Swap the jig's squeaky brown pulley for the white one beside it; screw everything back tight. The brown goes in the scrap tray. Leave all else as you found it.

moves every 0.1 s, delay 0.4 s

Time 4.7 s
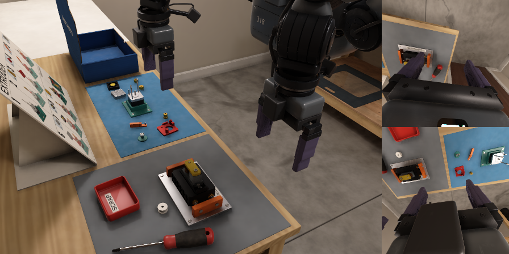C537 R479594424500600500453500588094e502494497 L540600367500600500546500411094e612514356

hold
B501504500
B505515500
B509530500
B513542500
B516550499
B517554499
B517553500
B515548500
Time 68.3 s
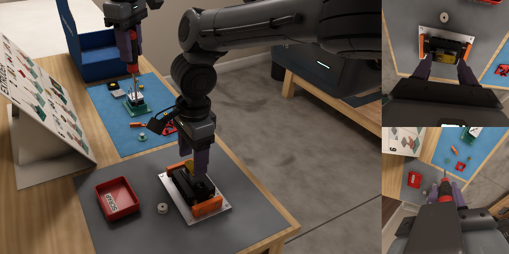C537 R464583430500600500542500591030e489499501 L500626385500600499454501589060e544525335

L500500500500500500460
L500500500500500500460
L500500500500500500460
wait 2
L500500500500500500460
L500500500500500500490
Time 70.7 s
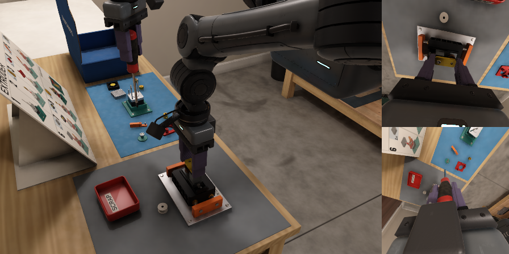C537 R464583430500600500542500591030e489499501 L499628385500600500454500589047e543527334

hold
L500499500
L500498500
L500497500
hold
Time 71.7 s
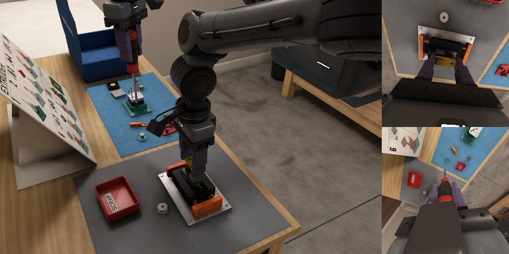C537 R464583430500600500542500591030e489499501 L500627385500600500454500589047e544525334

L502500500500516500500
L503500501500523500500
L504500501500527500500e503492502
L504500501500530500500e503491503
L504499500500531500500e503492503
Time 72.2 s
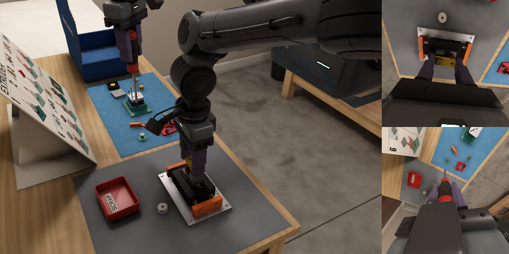C537 R464583430500600500542500591030e489499501 L500627385500600500462500592047e544525335

L504500500500531500500e503492502
L504500499500530500500e503493502
L504500499500530500500e503493502
L504500498500531500500
L503500498500531500500
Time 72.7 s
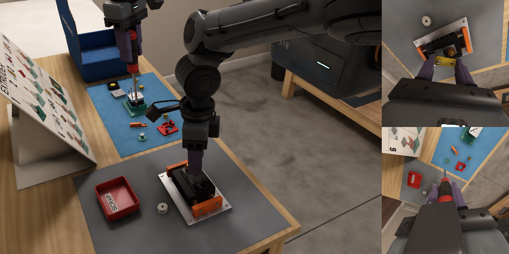C537 R464583430500600500542500591030e489499501 L502626385500600500509500600047e545521336

L503500497500531500500
L502500497500530500500
L502501497500527500500
L501502498500522500500e502495503
L501504499500515500500
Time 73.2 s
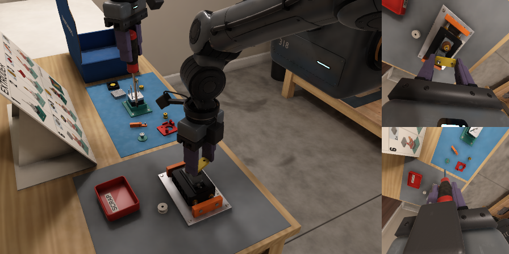C537 R464583430500600500542500591030e489499501 L504627384500600500568500573047e547518337

L501504499500508500500
L500504499500504500510
hold
L500501500
hold
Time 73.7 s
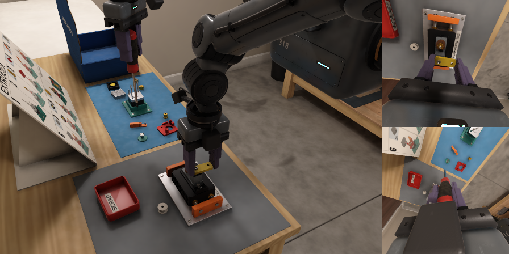C537 R464583430500600500542500591030e489499501 L505628383500600500592500540047e548515338

hold
hold
hold
hold
L498494501500499500500
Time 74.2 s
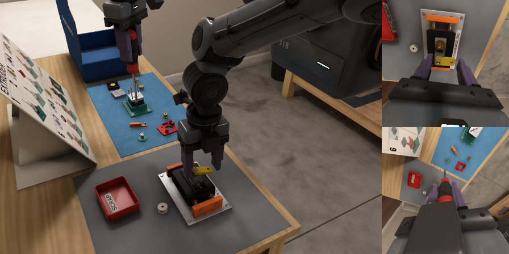C537 R464583430500600500542500591030e489499501 L505629383500600500592500538057e547516338

L496489503500498500467
L491488506500497500500
L488490510500496500500
L486494511500494500500
L487498510500495500500
L492499506500497500500
L497499503
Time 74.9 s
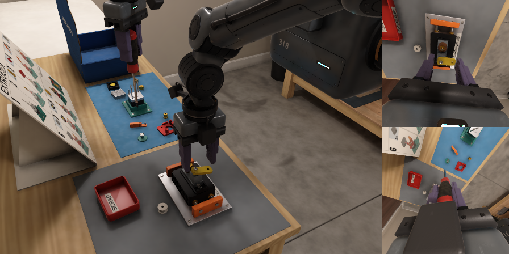C537 R464583430500600500542500591030e489499501 L503625384500600500591500541050e548514339

hold
hold
L500505500
L500509500
L500512500
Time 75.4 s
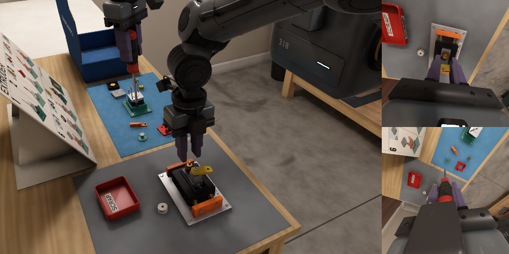C537 R464583430500600500542500591030e489499501 L498623388500600500588500547024e544515343

L500513500
L500511500
L500509500
L500506500
hold
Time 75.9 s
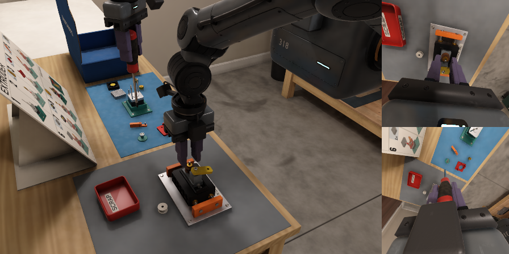C537 R464583430500600500542500591030e489499501 L498628388500600500588500547024e543517343

hold
L500499500500500500476
hold
L500500500
hold
hold
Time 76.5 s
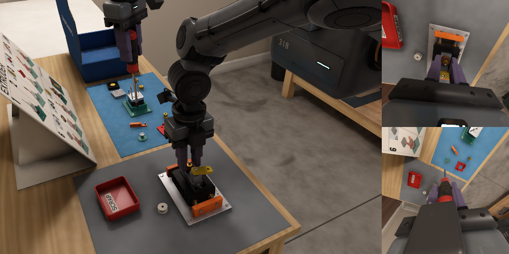C537 R464583430500600500542500591030e489499501 L498631388500600500588500547024e541519343

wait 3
L500498500
L500495500
L500493500
L500493500
L500494500
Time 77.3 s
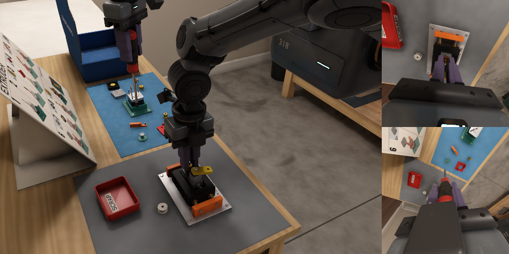C537 R464583430500600500542500591030e489499501 L498631388500600500588500547012e541519343

L500495500e503494501
L500497500
L499499501
L499499502
L499499502
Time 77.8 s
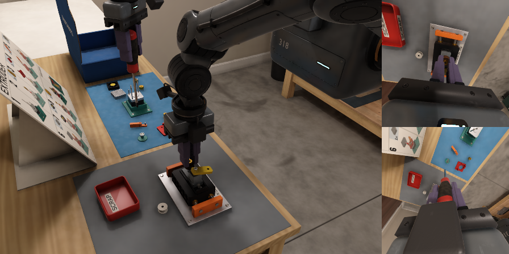C537 R464583430500600500542500591030e489499501 L498628388500600500588500547012e543518343

L499499502
L498498503
L499497502
L499497501
hold
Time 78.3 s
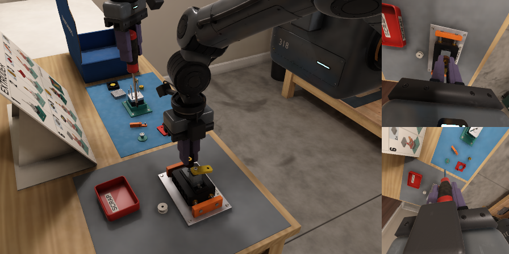C537 R464583430500600500542500591030e489499501 L497627389500600500588500547012e543516344

L500499500
L500499500
hold
hold
L507494503
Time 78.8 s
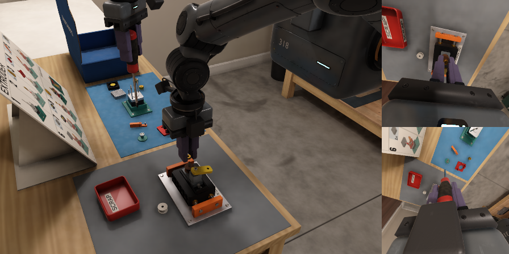C537 R464583430500600500542500591030e489499501 L497625390500600500588500547012e543516345

L515490507
L525493511
L533500514
L534513514
L529526512e491510502
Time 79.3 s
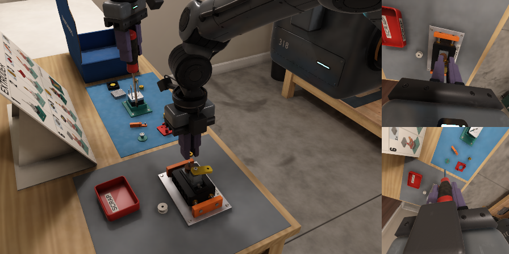C537 R463583430500600500542500591030e489499501 L499623391500600500588500547012e543515345

L520536509e484518505
L512542506e480525505
L505539503e481527504
L502531501e486522503
L500521499e492513501
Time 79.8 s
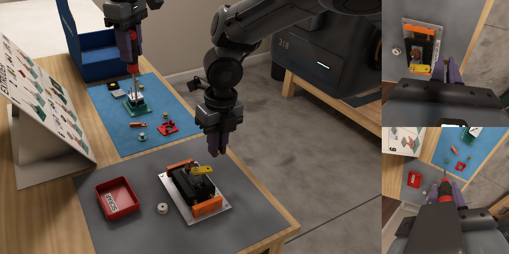C537 R464583430500600500542500591030e489499501 L515630398500600500588500547012e544515344

L500512500500500500518
L500505500
hold
hold
hold
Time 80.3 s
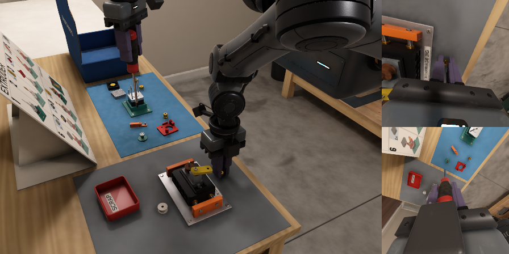C537 R464583430500600500542500591030e489499501 L517647399500600500588500547012e535527346

hold
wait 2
L500486500
L499471500
L497461498
L494456496
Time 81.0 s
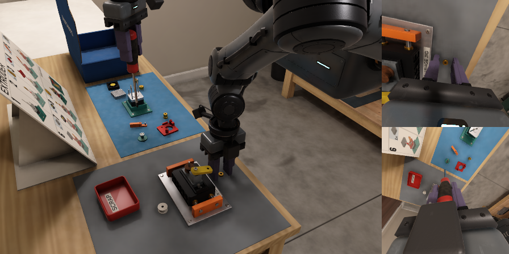C537 R464583430500600500542500591030e489499501 L517648399500600500588500547030e535528346

L485458492
L476466488e516480497
L469480484e508489500
L466493482e500499501
L472503486e495505502
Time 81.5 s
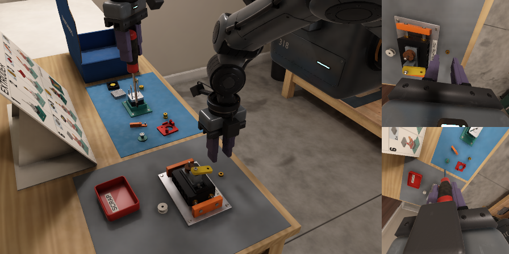C537 R464583430500600500542500591030e489499501 L515629397500600500588500547030e542518344

L481508490
L490506495
L496503498
hold
hold
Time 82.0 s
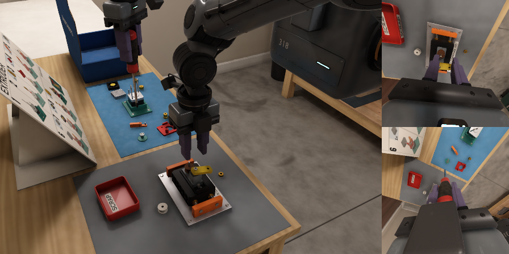C537 R463583430500600500542500591030e489499501 L499623389500600500588500547030e545514343

L500500500
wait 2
L500505500
L500510500
L500514500
L500516500
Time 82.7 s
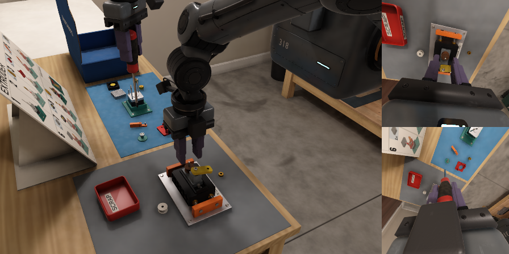C537 R464583430500600500542500591030e489499501 L498625388500600500588500547030e544515344

L500516500
L500513500
L499506500
hold
L500500500
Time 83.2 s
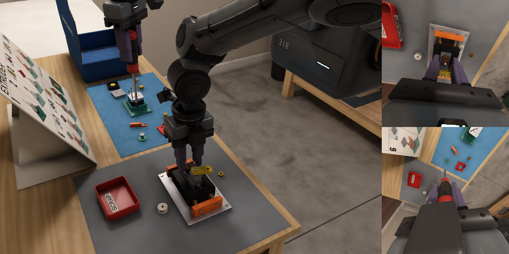C537 R464583430500600500542500591030e489499501 L498631388500600500588500547030e541519344

L500500500500500500470
hold
hold
hold
hold
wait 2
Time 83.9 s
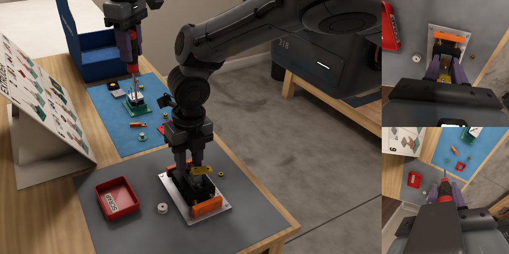C537 R464583430500600500542500591030e489499501 L497634388500600500588500547030e540521344

hold
L500495500
L500490500
L500486500
L499483500
L494481498
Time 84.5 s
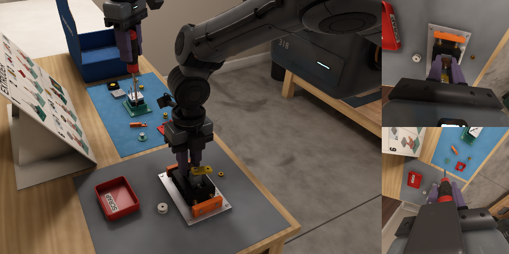C537 R464583430500600500542500591030e489499501 L497634388500600500588500547021e540521344

L487482497
L478487494
L470495492
L463504489e487508513
L458512488e482513516
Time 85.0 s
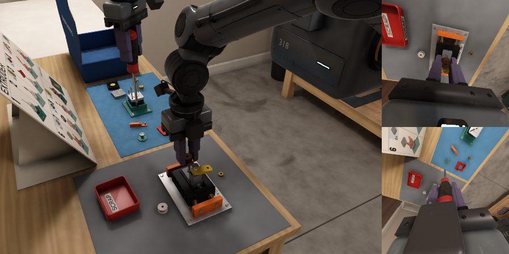C537 R464583430500600500542500591030e489499501 L496625388500600500588500547021e543517344

L457518488500500501500e479520517
L458520488
L461521488e480531514
L464521490e481536512
L472520493e485533510
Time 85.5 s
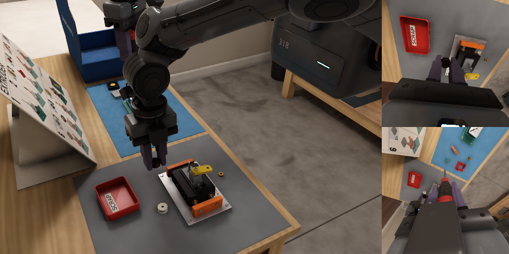C537 R464583430500600500542500591030e489499501 L477626382501600500588499547021e537519350

L481516495e489526508
L490510497e494517504
Le498508500
L499501499
hold
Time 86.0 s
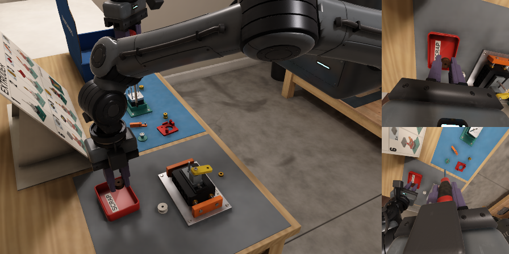C537 R463583430500600500542500591030e489499501 L458637377500600500588500547021e527536358

hold
hold
L501505500
L501510501
L501514501
L500515500
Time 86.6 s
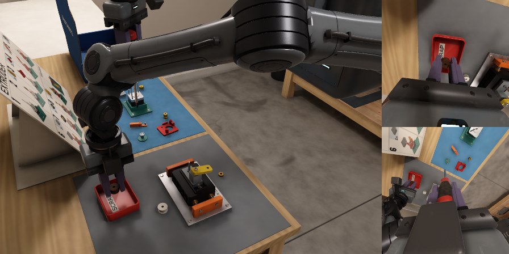C537 R464583430500600500542500591030e489499501 L456638377500600500588500547021e525541359

L500513500
L500510500500500500510
L500506500500500500509
hold
hold
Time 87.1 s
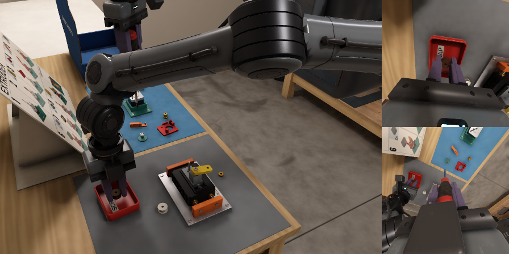C537 R464583430500600500542500591030e489499501 L456644377500600500588500547021e524544359

hold
hold
hold
hold
L500492500500493500500
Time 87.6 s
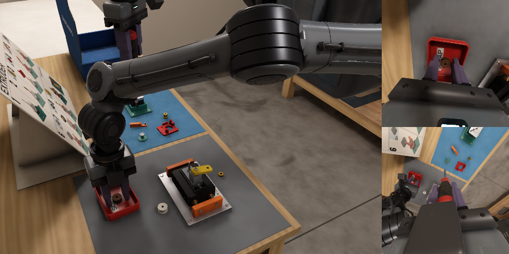C537 R464583430500600500542500591030e489499501 L456647377500600500588500547030e524546359

L500483500500486500500
L502478499500481500500
L506478498500477500500
L513482497500475500500
L520489496500474500500
L525495494500474500500
L529498493500474500500
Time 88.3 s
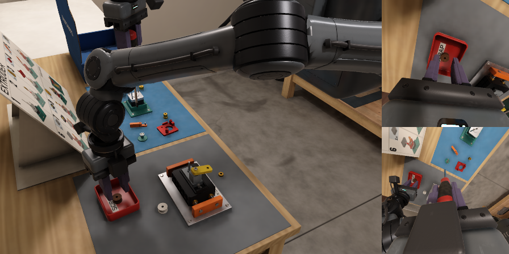C537 R463583430500600500542500591030e489499501 L457639377500600500575500566030e525543358

L531500492501474499500
L530501493501474499500
L527505494500474500500
L523509495500476500500
L515511497500480499500
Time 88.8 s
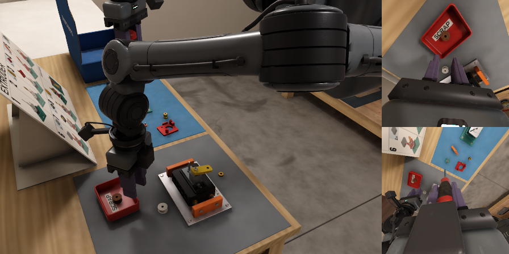C537 R464583430500600500542500591030e489499501 L470635374499600500534500594030e532541344

L508512499500485499500e502502497
L503508500500491500500e501496500
Le500494502
hold
L500500499
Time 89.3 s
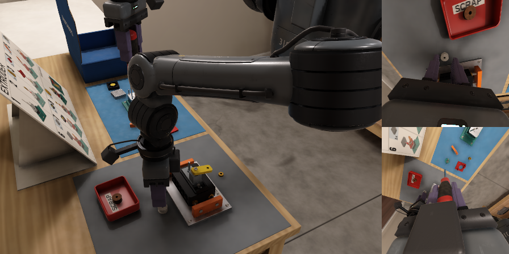C537 R464583430500600500542500591030e489499501 L482638371500600500494500600030e539545331

hold
L500500500
L500501500
L500504500
L500508500
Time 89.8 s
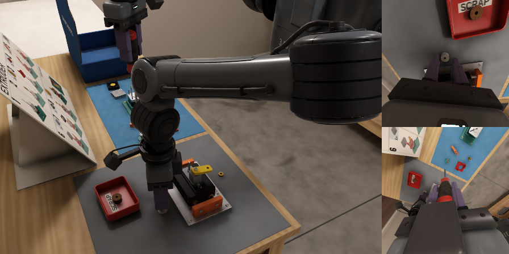C537 R464583430500600500542500591030e489499501 L483640371500600500486500599030e539543332

L500512500
L500514500
L500512500
L500509499
L500506499
L500502500
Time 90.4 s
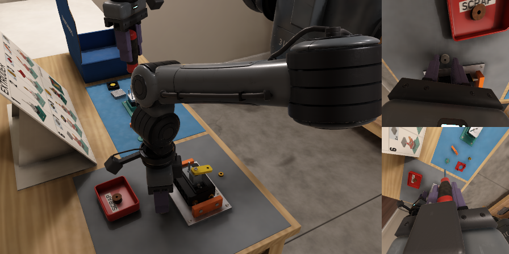C537 R464583430500600500542500591030e489499501 L483644371500600500486500599030e538545332

hold
L500499500500500500470
L500500500
hold
hold
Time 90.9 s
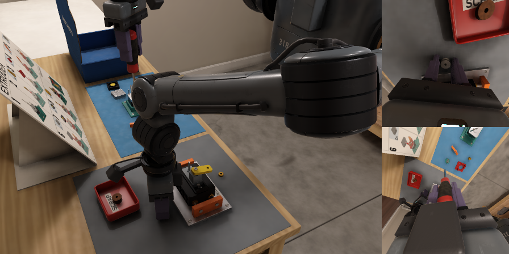C537 R464583430500600500542500591030e489499501 L483648371500600500486500599030e538548332

hold
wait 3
L500491500500506500500
L500482500500513500500
L500474500500519500500
L501470500500523499500
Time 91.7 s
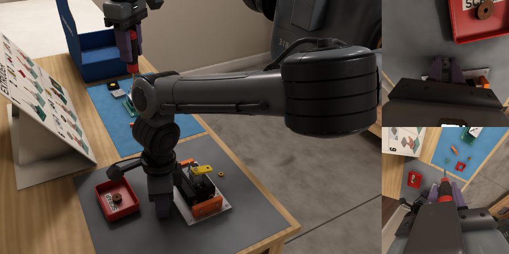C537 R464583430500600500542500591030e489499501 L483648371500600500486500599020e538548332

L502469502500525499500
L504470505500526500500e507474503
L508472509500526500500e508474503
L512475513500526500500
L515481518501526500500
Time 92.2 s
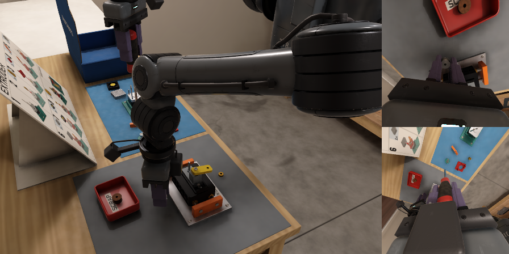C537 R464583430500600500542500591030e489499501 L483637371500600500513500599020e539540332

L518486521501525499500
L520492522500525499500
L519497522500524500500
L515500518500520500500
L511501514500515500500
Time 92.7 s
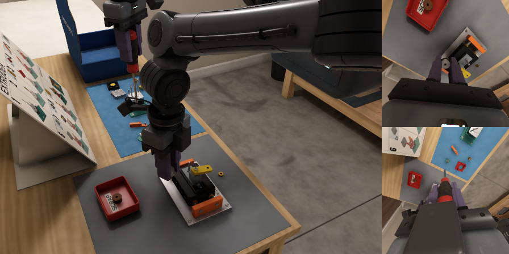C537 R464583430500600500542500591030e489499501 L488623377499600500560500580020e543528334

L506501508500509500500
L503501503
hold
hold
hold
